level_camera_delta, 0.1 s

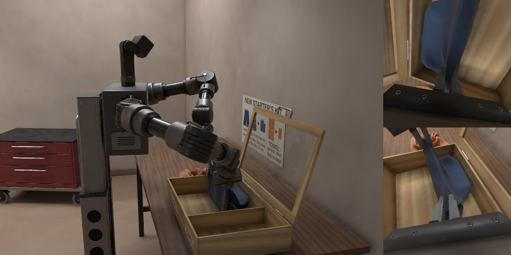R 149 565 1402, 7 68 73, 98 -17 6, 9. L 106 567 1586, 23 97 6, -94 24 -23, 9. Base. Camera 717, 0 22 98, 100 1 0

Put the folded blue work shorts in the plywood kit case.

R481516495499498501496 L481516496500500502496 B500500500
